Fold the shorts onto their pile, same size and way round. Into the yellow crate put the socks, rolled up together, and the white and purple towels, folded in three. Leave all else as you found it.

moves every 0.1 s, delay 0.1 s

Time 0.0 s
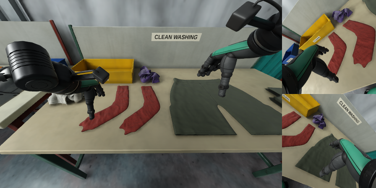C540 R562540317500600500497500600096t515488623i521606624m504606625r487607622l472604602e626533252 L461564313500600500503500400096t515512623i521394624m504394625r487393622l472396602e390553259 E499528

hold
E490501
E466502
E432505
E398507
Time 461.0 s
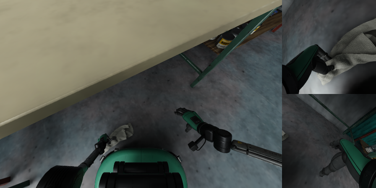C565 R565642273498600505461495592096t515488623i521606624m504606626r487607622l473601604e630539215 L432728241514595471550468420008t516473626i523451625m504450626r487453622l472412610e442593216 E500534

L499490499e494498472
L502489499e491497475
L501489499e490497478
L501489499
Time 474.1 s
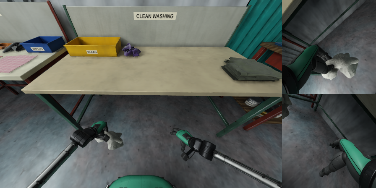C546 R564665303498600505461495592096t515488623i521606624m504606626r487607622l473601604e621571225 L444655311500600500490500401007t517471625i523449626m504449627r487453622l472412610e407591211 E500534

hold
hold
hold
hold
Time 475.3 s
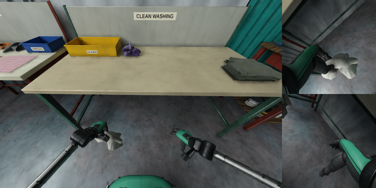C546 R564665303498600505461495592096t515488623i521606624m504606626r487607622l473601604e621571225 L444655311500600500490500401007t517471625i523449626m504449627r487453622l472412610e407591211 E500534

hold
hold
hold
hold
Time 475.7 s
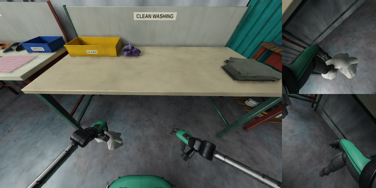C546 R564665303498600505461495592096t515488623i521606624m504606626r487607622l473601604e621571225 L444655311500600500490500401007t517471625i523449626m504449627r487453622l472412610e407591211 E500534

hold
hold
hold
hold
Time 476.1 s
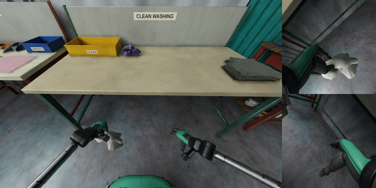C546 R564665303498600505461495592096t515488623i521606624m504606626r487607622l473601604e621571225 L444655311500600500490500401007t517471625i523449626m504449627r487453622l472412610e407591211 E500534

hold
R500494501t500510501i500495501m500495499r500495500l499495503 L500493500
R501487503t500515501i500490501m500490499r500490500l500490505 L500486501
R501479506500501500500t500515501i500488501m500488500r500489500l500489504 L500477503
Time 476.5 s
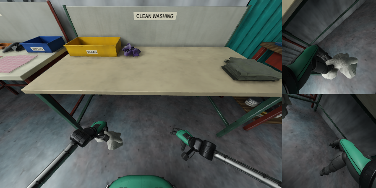C546 R564663303498600505461495592094t515493624i521602625m504603625r487604622l472598606e621571225 L443653311500600500490500400007t517471625i523449626m504449627r487453622l472412610e407591211 E500534

R501474508500502500500t500513500i500488500m500487500r500489500l500489502 L501471504501500500500
R501469509t500513500i500489500m500487500r500489500l500493501 L501465504
R502466509500502500500t500507500i500489500m500488500r500489500l500494500 L502462504501500500500
R502464509t500506500i500495500m500495500r500489500 L503460504
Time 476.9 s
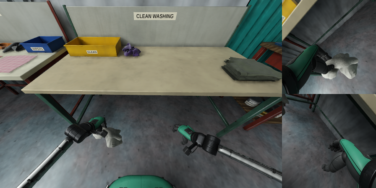C546 R565652306498600505463495593061t515511624i521587626m504586625r487589622l473585609e624566226 L444641313500600501490501400007t517471625i523449626m504449627r487453622l472412610e405589211 E500534

R502464509500502500500i500496500m500495500r500495500 L503461504501500500500
R502465509t500501500i500499500m500499500r500496500 L503461504
R502466509500502500500t500507500i500496500m500498500 L503461505501500500500
R501466509t500501500i500499500 L503461504
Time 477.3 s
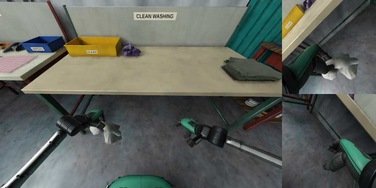C546 R566638310498600505465495594052t515514624i521582626m504581625r488581622l473582609e628557228 L445625315500600502490502400007t517471625i523449626m504449627r487453622l472412610e402588215 E500534

R501466508500502500500t500507499i500495499m500497500 L503461504501500500500
R501466508t500497500i500499500m500499500 L504460504
R501466507500502500500m500499500 L504461503501500499500
R501466507 L504461503
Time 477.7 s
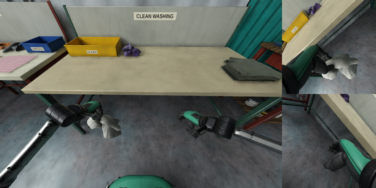C546 R566624314499600505467495594046t515517624i521578625m504579625r488580622l473582609e630550230 L447609317500600503490503401007t517471625i523449626m504449627r487453622l472412610e401587221 E500534

R500467506500502500500 L504461504501500500500
R500468506 L504461504501501500500
R500468506 L505461503502501500500
R500467505500499501500 L505461503502501500500
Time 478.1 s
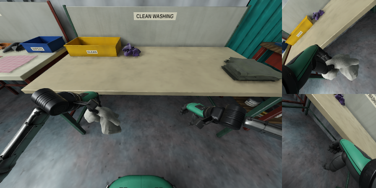C546 R566611316499600505470495595050t515515624i521579626m504579625r488580622l473582609e631543231 L448593318501600505490505401007t517471625i523449626m503449627r487453622l472412610e400586230 E500534

R501467505 L506461503502502500500
R500467504501498500500 L506461502
R500467504501498500500 L506461502502502499500
R501467504501498500500 L507461502502502499500
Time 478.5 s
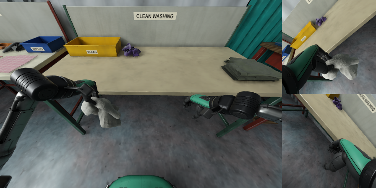C546 R566597318498600506468493594050t515515624i521579626m504579625r488580622l473582609e632536231 L451577319501600507488507401007t517471625i523449626m503449627r487453622l472412610e401583241 E500534

R500467503501498501500 L508461502502502500500e498481531
R500467503501498501500 L509461502502502500500e490470530
R500468503501498501500 L508461502502502500500e486464527
R500470503501498500500 L509462502502502499500e488463525
